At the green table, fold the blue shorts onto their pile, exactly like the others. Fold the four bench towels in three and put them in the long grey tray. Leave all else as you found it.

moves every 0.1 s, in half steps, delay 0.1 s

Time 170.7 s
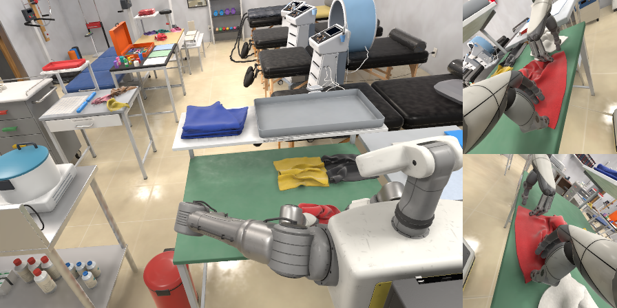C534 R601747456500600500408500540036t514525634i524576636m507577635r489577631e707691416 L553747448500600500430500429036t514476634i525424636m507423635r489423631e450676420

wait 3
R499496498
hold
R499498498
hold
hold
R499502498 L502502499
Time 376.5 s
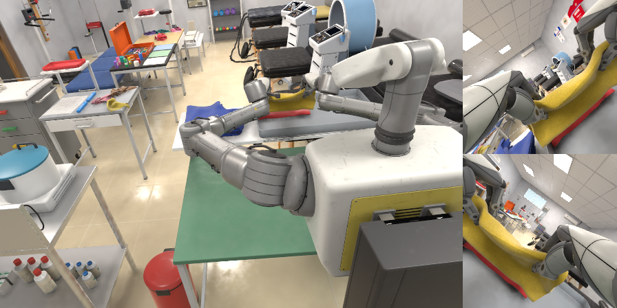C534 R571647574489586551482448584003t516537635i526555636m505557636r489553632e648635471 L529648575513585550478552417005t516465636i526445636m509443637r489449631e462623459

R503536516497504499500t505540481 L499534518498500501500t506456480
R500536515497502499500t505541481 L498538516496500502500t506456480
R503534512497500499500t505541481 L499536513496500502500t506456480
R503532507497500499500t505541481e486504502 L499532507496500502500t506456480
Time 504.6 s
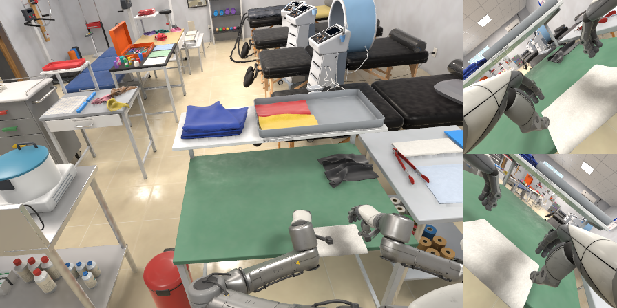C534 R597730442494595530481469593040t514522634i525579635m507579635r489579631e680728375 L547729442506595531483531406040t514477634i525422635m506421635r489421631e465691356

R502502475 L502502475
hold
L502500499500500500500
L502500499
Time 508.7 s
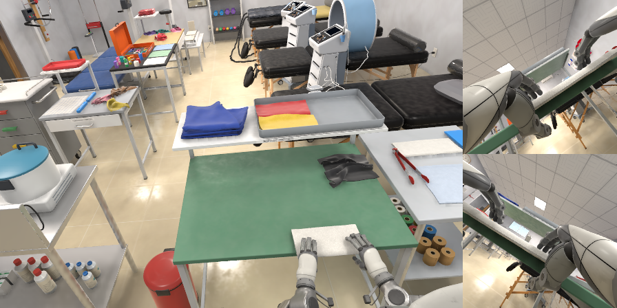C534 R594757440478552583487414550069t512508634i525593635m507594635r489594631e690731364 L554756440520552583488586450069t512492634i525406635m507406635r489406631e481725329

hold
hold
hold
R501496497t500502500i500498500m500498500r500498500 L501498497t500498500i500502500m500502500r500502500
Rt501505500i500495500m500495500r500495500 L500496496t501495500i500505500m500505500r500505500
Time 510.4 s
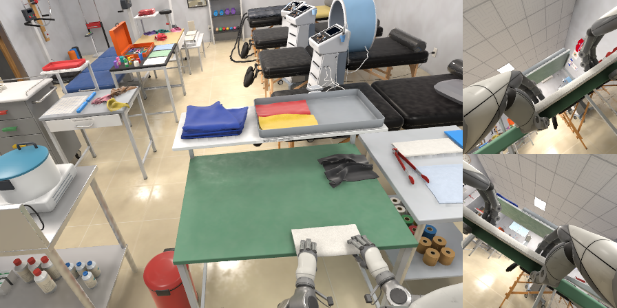C534 R595754438478552583487414550035t514524634i525574636m507574635r489575632e692731363 L553754438520552583488586450035t514477634i525426635m506424635r489425631e479725326

R502496495t501504500i500495500m500495500r500495500e502496505 L502494495t501496500i500505500m500504500r500505500
R502496495t501504500i500494500m500495500r500495500 L500496496t501496500i500505500m500504500r500505500
R502496495t501504500i500494500m500495500r500494500 L500496496t501496500i500505500m500504500r500505500
Rt501504500i500494500m500495500r500494500 L500496496t501496500i500506500m500504500r500505500
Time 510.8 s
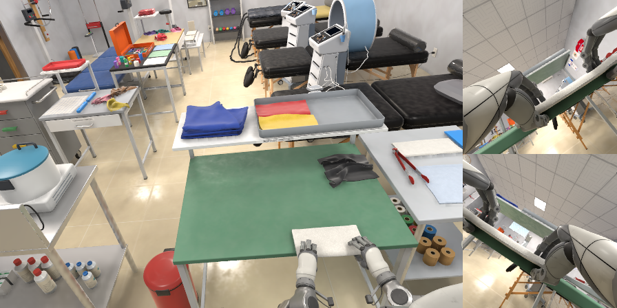C534 R595753437478552583487414550024t515528634i525568636m507568635r489568632e692731363 L553753437520552583488586450025t515472634i525432636m506429635r489432631e479725326

R503498497t501504501i500493500m500495500r500494500 L500498496t501496500i500506500m500504500r500505500
R503498497t501504500i500493499m500494499r500494500 L500498496t501496500i500507499m500505500r500505500
R503498497t501505500i500491499m500494499r500494499 L500498496t501496500i500507499m500505500r500506500
R505498496t501506500i499492499m500494500r500493499 L500498496t501496500i499507499m500505500r500506500
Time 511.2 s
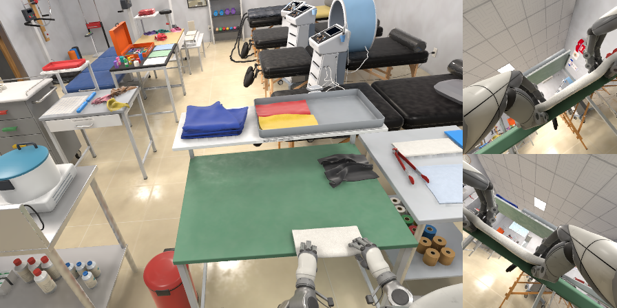C534 R595753437478552583487414550013t516533634i526562636m507563636r489562632e693731363 L553752437520552583488586450015t516467634i526437636m506435635r489437632e479725325

R504500494i499492499m500494500r500493499 L500498496t501496500i499507499m500505500r500506499
Rt501506500i499496499m500493499r500493499 L500498496t501495500i499508499m500506500r500507499
Rt501508499m500492498r500493499 L498500496t501495500i499503499m500506499r500507499
Rt501505499i499494498m499496498r500497499 Lt501494500m500507499r500507499
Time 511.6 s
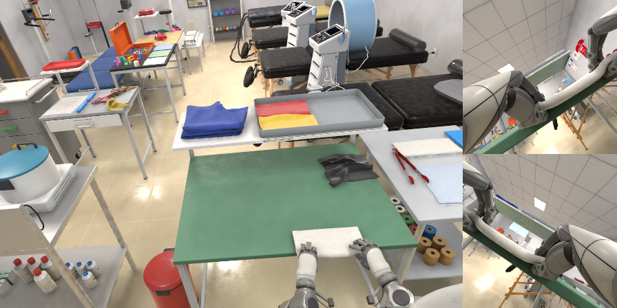C534 R595752436478551583487414550008t516536635i526560637m507560637r489558633e693731363 L553752436520552583488586450009t516465635i526440637m507439637r489443632e478724325

R502502499t502518494i497485495m499492496r500494497 Lt500498499m500508498
Rt504531488i495478492m499488494r500492496 Lt501491498i499508498m500505498r500504498
Rt505539481i493473488m499485492 Lt503477492i497516494m499509495r500506497
Rt505539481 Lt504465485i496523491m499512493r500508496
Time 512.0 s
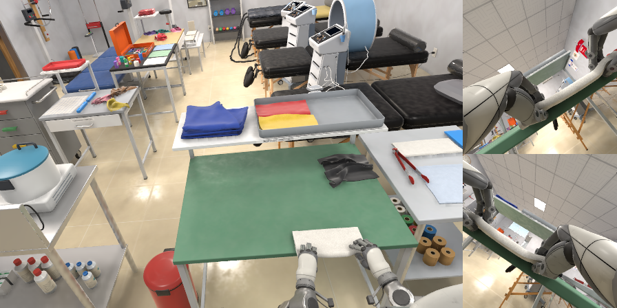C534 R595752436478551583487414550005t516538635i525558637m507559637r489557632e693731363 L552752436520551583488586450007t516463635i525440637m507440637r489444633e478724325

Rt505539481m498485493 Lt505462482i495524489m499514493
Rt505538481 Lt505464482m499514493
Rt505538481 Lt505464482i499524489
Rt505539481 Lt504464483m498515493
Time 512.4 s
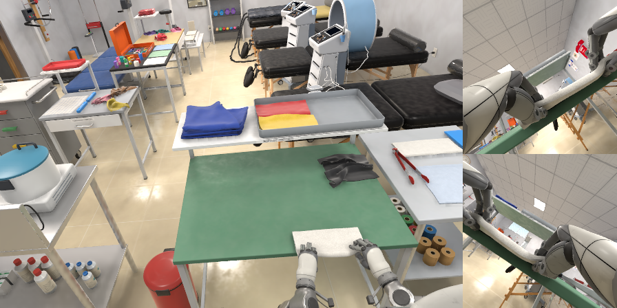C534 R595752436478551583487414549003t517539635i526558637m506559637r489556632e693731363 L552752436520551583488586450003t517460634i524442636m507439637r488446632e478724325

Rt505539481 Lt504464483
Rt505539481 Lt505464482m499516492
Rt505539481 Lt505464482i495524489
Rt505539481 Lt505464482
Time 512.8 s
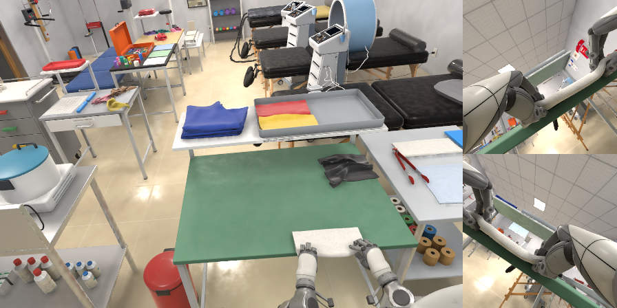C534 R595752436478551583487414549003t517539635i526558637m506559637r489556632e693731363 L552752436520551584488586450002t517459634i525441636m507439637r488446632e478724325

R504504498t505539481 L502502499t505464482
R502500499497500499500t505539481 L502498499498500501500t505464482
R503494501495500498500t505539481 L500494500496500502500t505464482
R503484503493500499500t505539481 L499486503494500501500t505464482
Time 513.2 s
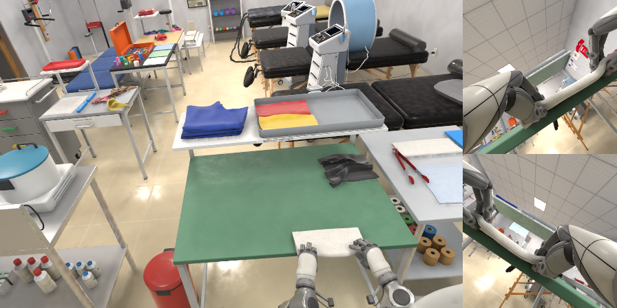C534 R595751436478553582487415551003t517539635i526557637m506559637r489555631e693731363 L552751436520552583488585449002t517459634i525442637m508440637r488447631e478724325

R502476504493500499500t505539481m499485492 L500476504492500501500t505464482
R501470506492500497500t505539481r500496498 L501468506492500501500t505464482
R501466508492500497500t505539481 L501466508493500503500t505464482
R504462509492502497500t505539481 L501462513491500504500t505464482
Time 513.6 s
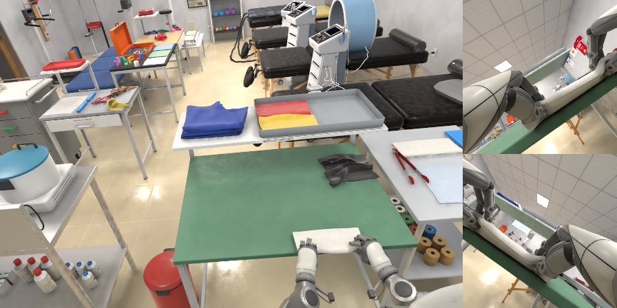C534 R595746438478558579485418556003t517539635i527557637m504558637r489551630e694730364 L552746437519557579487582444002t517459634i525442637m508440637r489450630e478724324

R506460513490502498500t505539481e506486519 L502456514490500502500t505464482
R508456518489500496500t505539481 L507454516490500502500t505464482
R512452523489500496500t505539481 L510452522491498504500t505464482
R515452524488500497500t505539481 L513450525489498505500t505464482
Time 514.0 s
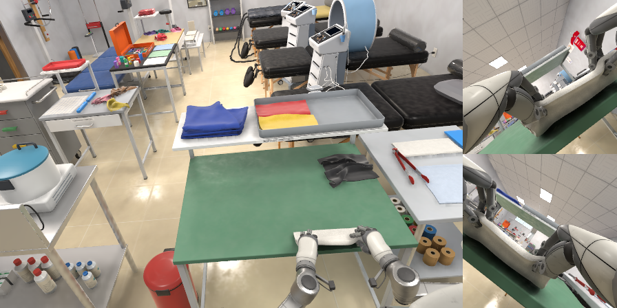C534 R596738441480564574484423562003t516538635i527557637m504558637r489550629e696726368 L554737441518564575485577438002t517459634i525442637m508440637r489450630e477723329

R516450526489500496500t505539481 L513450525488500503500t505464482
R517450528489502496500t505539481e511470535 L516452526488500503500t505464482
R518452529490502498500t505539481e512466536 L517452528489498505500t505464482
R522456530490500498500t505539481 L518454529491498504500t505464482
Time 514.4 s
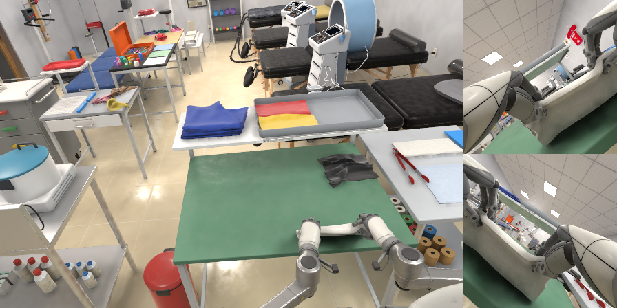C534 R599728447482571568482429568003t516538635i527557637m504558636r489550629e698720374 L557728447517571569484571431002t517459634i525442637m508440637r489450630e475716342

R525458531492500497500t505539481 L521458528493500503500t505464482
R529458531495500498500t505539481 L526460530495500502500t505464482e509470564
R534460533495500498500t505540481 L530460533495498502500t505464482
R538462536t505540481 L535460535495498502500t505464482
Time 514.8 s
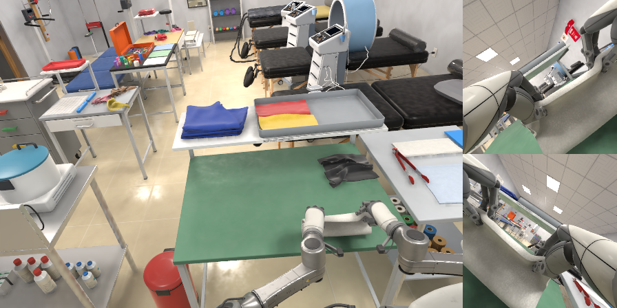C534 R605720454482574564481433572003t516538635i527557636m504557636r489550629e703713379 L562720454516574565483567428002t517459634i525442637m508440637r489450630e477710355

R543462538497500497500t505540481 L540462535t505464482
R547462541495500498500t505540481e535450519 L543462538496498500500t505464482
R547462541495500498500t505540481e536448517 L543462538494498501500t505464482
R547464541495500498500t505540481e534452513 L543464538495500502500t505464482
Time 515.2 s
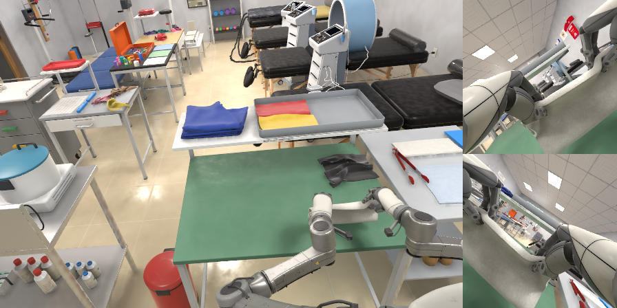C534 R614713463483577562480436574003t516538635i527557636m504557636r489550629e710704383 L571713462515577562483564425002t517459634i525442637m508440637r489450630e484706368

R547466541t505540481e531454510 L543464538496500502500t505464482
R546466539497500499500t505540481 L541466539496498502500t505464482
R546466539497500499500t505540481 L539466539496498502500t505464482
R544466540497500499500t505540481 L539466538t505464482e542474549
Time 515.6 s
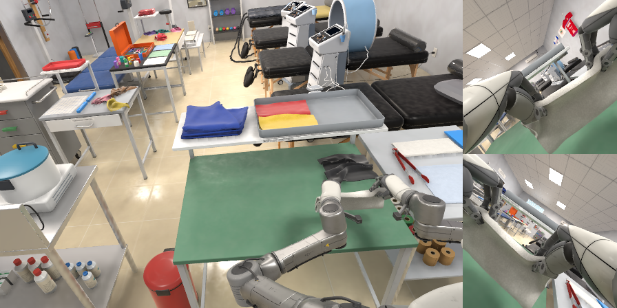C534 R623707471483579559479438576003t516538635i527556636m504557636r489550629e716695384 L580707470514579560482561423002t517459634i525442637m508440637r489450630e493701380

R542468540497500499500t505540481 L539466538t505464482e540474546
R541468539t505540481 L539468538500498500500t505464482
R544468540t505540481 L539468538498498501500t505464482
R544470540499500498500t505540481 L539470538t505464482
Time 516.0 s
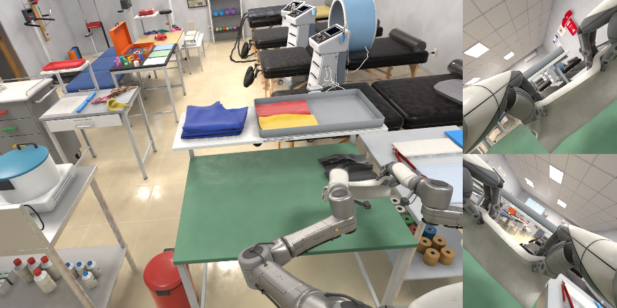C534 R631701480483580558478440577003t516538635i527556636m504557636r489550629e720687385 L589700479513580558483560422002t517459634i525442636m508440637r489450630e502696389

R544470540497500499500t505540481 L538470540t505464482i495524489
R544470540t505540481 L538470540500500500500t505464482
R541474539t505540481e511464506 L537472538t505464482e545470532
R534478531499500498500t505540481e509468505 L528476529500498500500t505464482
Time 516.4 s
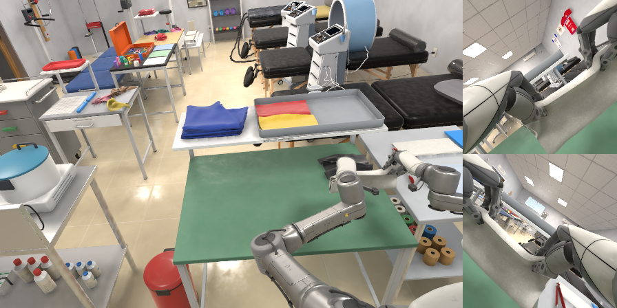C534 R640696488483581557478441578003t516538635i527556636m504557636r489550629e724680385 L598695487513581558482559421002t517459634i525442637m508440637r489450630e511691396

R525484522t505540481e504478505 L520482520t505464482
R513488510t505540481 L509490509t505464482
R505494502t505540481 Lt505464482
Rt505540481 Lt505464482
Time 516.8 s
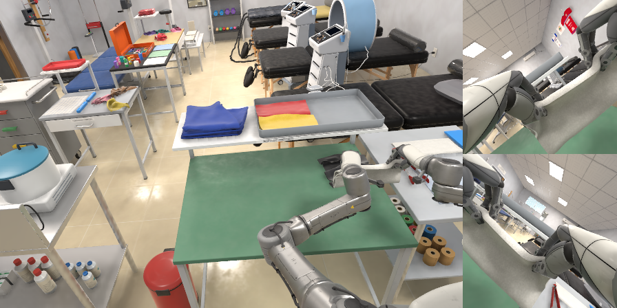C534 R643694491483581556478441578003t516538635i527556636m504557636r489550629e725676386 L601693490512581557483559421002t517459634i525442637m508440637r489450630e515688398

Rt505540481 Lt505464482
Rt505540481 Lt505464482
Rt505540481 Lt505464482
Rt505540481 Lt505464482
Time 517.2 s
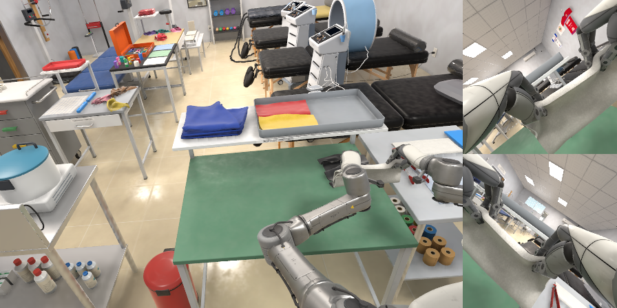C534 R644694491483581556478441578003t516538635i527556636m504557636r489550629e725676386 L601693490512581557483559421002t517459634i525442637m508440637r489450630e515688398

Rt505540481 Lt505464482
Rt505540481 Lt505464482
Rt505540481 Lt505464482
Rt505540481 Lt505464482
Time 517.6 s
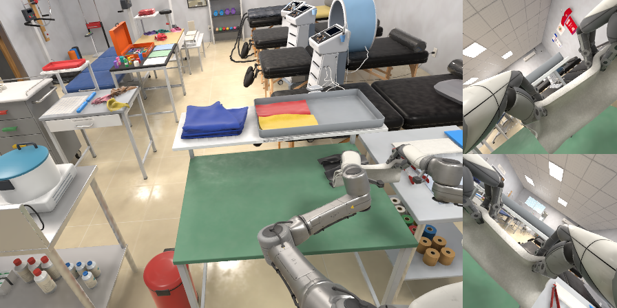C534 R644694491483581556478441578003t516538635i527556636m504557636r489550629e725676386 L601693490512581558483559421002t517459634i525442637m508440637r489450630e515688398

R499492498t505540481 L495492498t505464482
R499484498t505540481e495488504 L495484498t505464482e500486500
R501472497t505540481e496476502 L495472498t505464482e500474500
R501462497t505540481e496466502 L495462498t505464482e502464499
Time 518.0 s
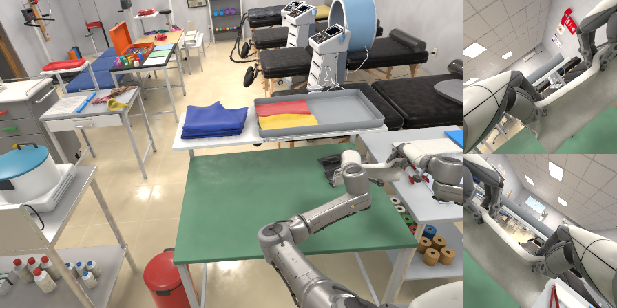C534 R643691492483581556478441578003t516538635i527556636m504557636r489550629e725674386 L601690490512581558483559421002t517459634i525442637m508440637r489450630e515685398

R501456497t505540481e495460504 L495456498t505464482e502460499
R499448498t505540481e495454504 L496448500t505464482e501454502
R499444498t505540481e498450505 L496444500t505464482e502452504
R499450498t505540481e498454505 L495448498t505464482e501456502
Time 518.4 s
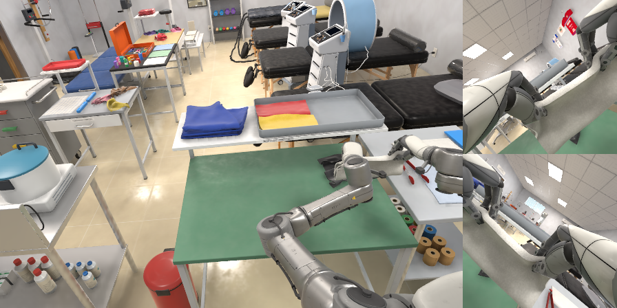C534 R643680491483581556478441578003t516538635i527556636m504557636r489550629e725664386 L601680490512581558483559421002t517459634i525442637m508440637r489450630e515676398

R501458497t505540481e495462504 L495456498t505464482e500460500
R501458497t505540481e495464502 L495458498t505464482e500460500
R499456498t505540481e495460504 L493456499t505464482e502460499
R499454498t505540481e495456504 L493454499t505464482e502458499
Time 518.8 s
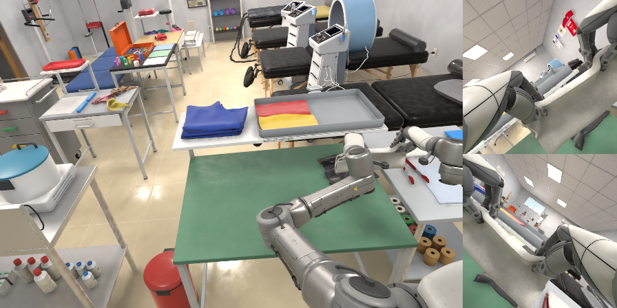C534 R644672491483581556478441578003t516538635i527556636m504557636r489550629e725655386 L601671490512581558482559421002t517459634i525442637m508440637r489450630e515667398

R499452498t505540481e495456504 L495454498t505464482e502456499
R501452497t505540481e495456504 L495454498t505464482e501454502
R501456497t505540481e495460504 L495456498t505464482e501458502
R499458498t505540481e495462504 L496458500t505464482e502462499
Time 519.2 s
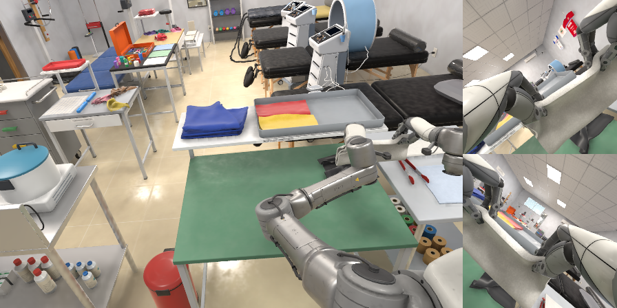C534 R644662491483581556478441578003t516538635i527556636m504557636r489550629e725646386 L601662490512581558482559421002t517459634i525442637m508440637r489450630e515658399

R499458498t505540481e495460504 L496458500t505464482e502460499
R499454498t505540481e495458504 L493456499t505464482e500458500
R499456498t505540481e495460504 L495458498t505464482i495524489e500460500
R499458498t505540481e495462504 L495458498t505464482e502460499
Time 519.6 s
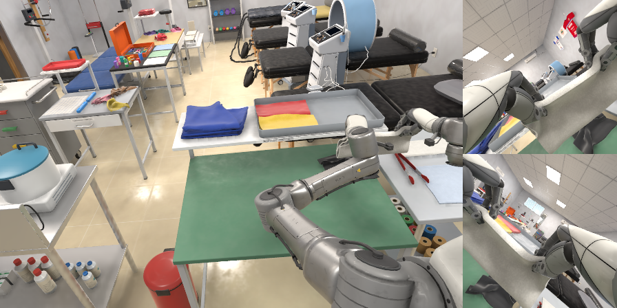C534 R643653491483581556478441578003t516538635i527556636m504557636r489550629e725637386 L601653490512581558482559421002t517459634i525442637m508440637r489450630e515649399

R501456497t505540481e495460504 L495456498t505464482e502458499
R501454497t505540481e495458504 L495454498t505464482e502456499
R499454498t505540481e495456504 L495454498t505464482e502456499
R499454498t505540481e495456504 L495452498t505464482e502456499
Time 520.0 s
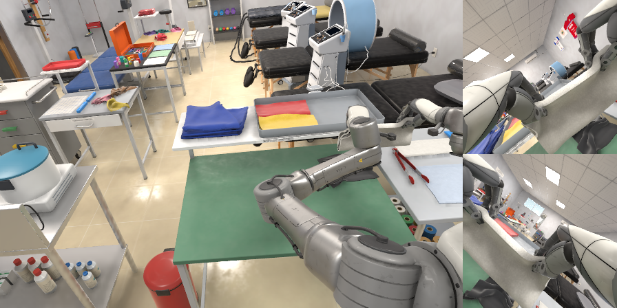C534 R644644491483581556478441578003t516538635i527556636m504557636r489550629e725628386 L601644490512581558482559421002t517459634i525442637m508440637r489450630e515640398

R499454498t505540481e495456504 L493454499t505464482e502456499
R499460498t505540481e495460502 L495460498t505464482e502458499
R499468498t505540481e495468502 L495468498t505464482e501464497
R501478497t505540481e495480502 L495480498t505464482e502478499
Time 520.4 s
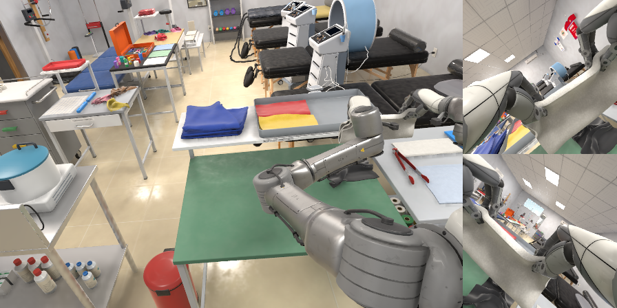C534 R643636492483581556478441578003t516538635i527556636m504557636r489550629e725619386 L601636490512581558483559421002t517459634i525442637m508440637r489450630e515631398

Rt505540481e495492504 L495490498t505464482
Rt505540481 Lt505464482
R499496498t505540481 Lt505464482
Rt505540481 Lt505464482
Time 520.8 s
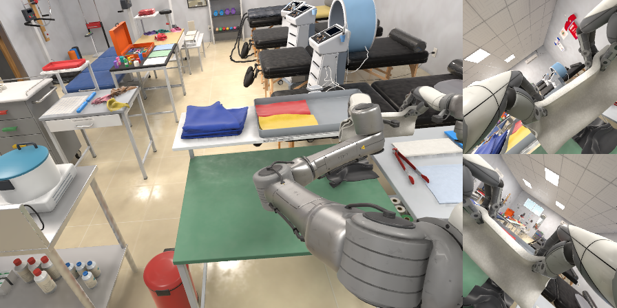C534 R644635492483581556478441578003t516538635i527556636m504557636r489550629e725618386 L601635490512581557483559421002t517459634i525442637m508440637r489450630e515630398

Rt505540481 Lt505464482
Rt505540481 Lt505464482
Rt505540481 Lt505464482 B501500500
Rt505540481 Lt505464482 B505500500
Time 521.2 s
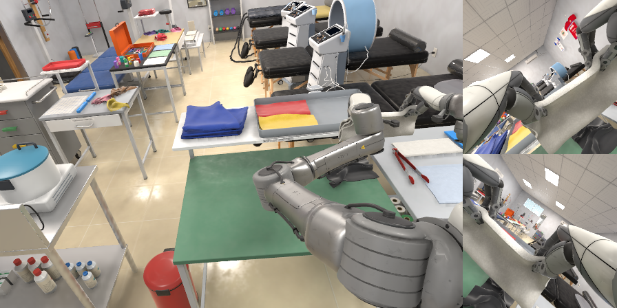C534 R643635491483581556478441578003t516538635i527556636m504557636r489550629e725618386 L601635490512581558483559421002t517459634i525442637m508440637r489450630e515630398

Rt505540481 Lt505464482 B510500500
Rt505540481 Lt505464482 B517501500
Rt505540481 Lt505464482 B523501500
Rt505540481 L493500503499500498500t505464482 B528501500
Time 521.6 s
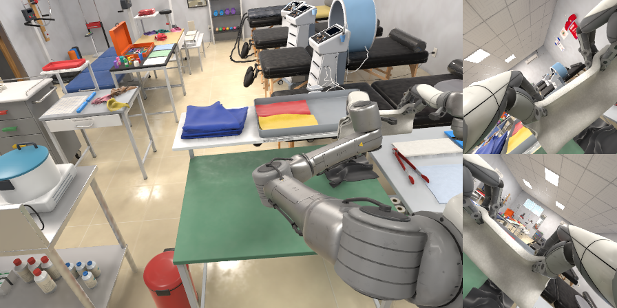C534 R643635498483581556478441578003t516538635i527556636m504557636r489550629e724618392 L601634496512581558483559421002t517459634i525442637m508440637r489450630e515630405

Rt505540481 Lt505464482 B533501500
Rt505540481 Lt505464482 B538502500
Rt505540481 Lt505464482 B542502501
Rt505540481 Lt505464482 B545502501
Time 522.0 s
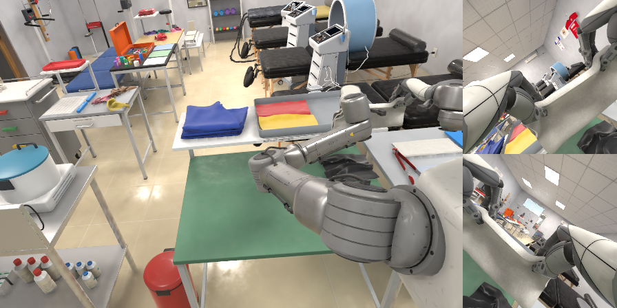C534 R641635513483581556478441578003t516538635i527556636m504557636r489550629e722618408 L599635512513581557483559421002t517459634i525442637m508440637r489450630e513630420

Rt505540481 Lt505464482 B547502500
Rt505540481 Lt505464482 B549502500
Rt505540481 Lt505464482 B551502501
Rt505540480 Lt505464482 B552502501
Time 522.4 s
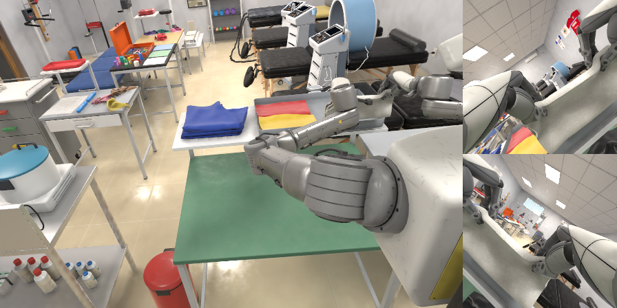C534 R639635534483581556477441578003t516538635i527556636m504557636r489550629e720618429 L596635533513581557483559421002t517459634i525442637m508440637r489450630e510630441

Rt505540481 Lt505464482 B551502500
Rt505540481 Lt505464482 B549502500
Rt505540481 Lt505464482 B548503500
Rt505540480 Lt505464482 B546502500
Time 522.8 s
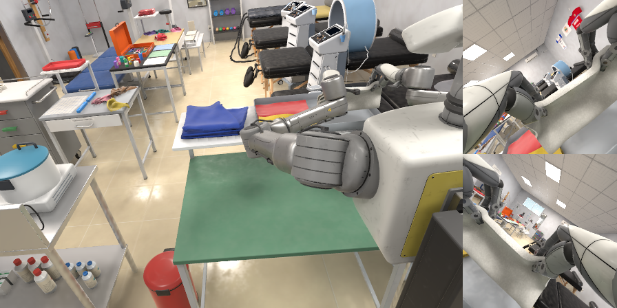C534 R636635556483581556477441578003t516538635i527556636m504557636r489550629e718618450 L594635554513581557483558421002t517459634i525442637m508440637r489450630e508630462

Rt505540480 Lt505464482 B543502500
Rt505540481 Lt505464482 B538502501
Rt505540481 Lt505464482 B534502500
Rt505540480 Lt505464482 B530501500
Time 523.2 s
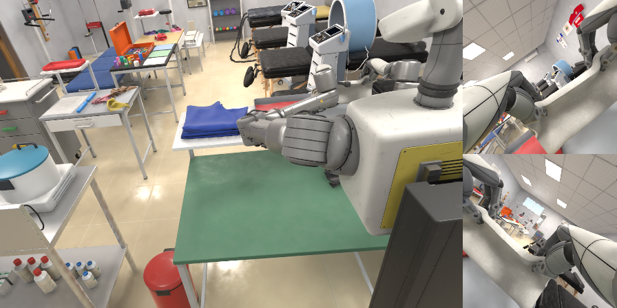C534 R634635573483581556477441578003t516538635i527556636m504557636r489550629e716618467 L592635571513581557483558421002t517459634i525442637m508440637r489450630e506630478

Rt505540480 Lt505464482 B524501500
Rt505540480 Lt505464482 B519500500
Rt505540481 Lt505464482 B513500500
Rt505540481 Lt505464482 B506500500
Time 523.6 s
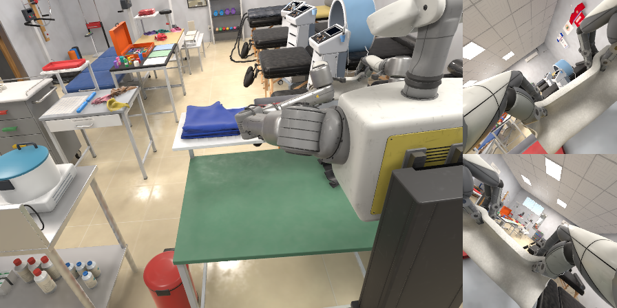C534 R634635581483581556477441578003t516538635i527556636m504557636r489550629e715618475 L591635579513581557483558421002t517459634i525442637m508440637r489450630e505630487

Rt505540480 Lt505464482
Rt505540480 Lt505464482
Rt505540480 Lt505463482
Rt505540481 Lt505464482
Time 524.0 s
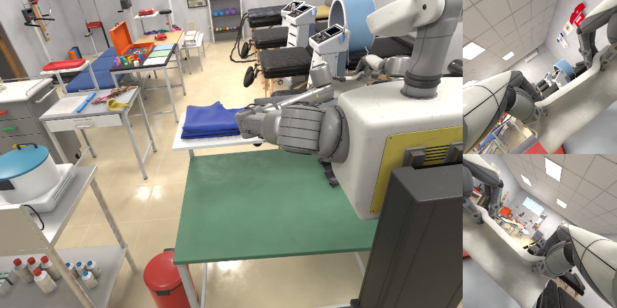C534 R634634580483581556477441578003t516538635i527556636m504557636r489550629e715618475 L591634579513581557483559421002t517459634i525442637m508440637r489450630e505630487

Rt505540481 Lt505463482
Rt505540480 Lt505463482
Rt505540480 Lt505463482
Rt505540480 Lt505463482
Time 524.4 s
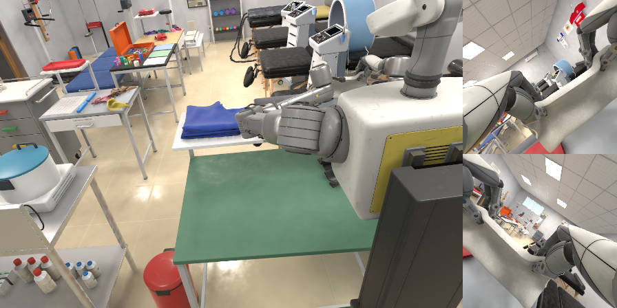C534 R634635581483581556477441578003t516538635i527556636m504557636r489550629e715618475 L591635580513581557483558421002t517459634i525442637m508440637r489450630e505630487

Rt505540481 Lt505464482
Rt505540481 Lt505464482
R497498499t505540480 L497498499500500500500t505463482
R501498506t505540480 L501498506t505463482
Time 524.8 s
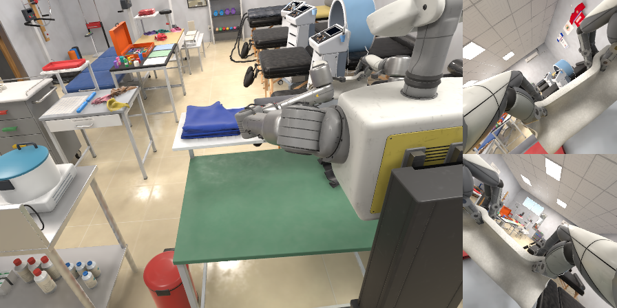C534 R633635581483581556477441578003t516538635i527556636m504557636r489550629e715618475 L591635579513581557483558421002t517459634i525442637m508440637r489450630e505630487

R504498518t505540481 L501498517t505463482
R508498532497500499500t505540481 L506498532498500501500t505463481i495525488m497516492
R511498543t505540480 L507500545t505463481
R513498549497502499500t505540480 L509500551498500501500t505463481
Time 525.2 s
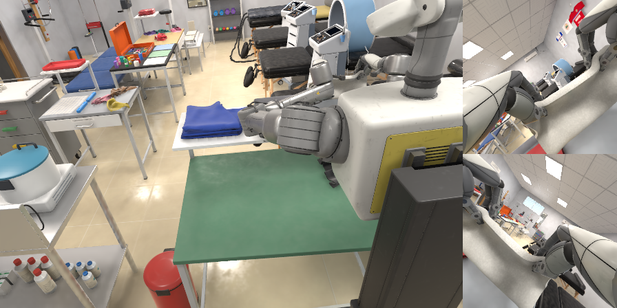C534 R635635588483582555477442578003t516538635i527556636m504557636r489550629e713617478 L593635586512582556482557420001t517459634i525442637m505442637r489451629e510628489

R513502549497502499500t505540480 L509500549497498499500t505463482
R510500546497500497500t505540480 L508500547497498499500t505463482
R508502542t505540480 L504502544t505463482e537480514
R507502541499502498500t505540480 L503502540498500501500t505463482
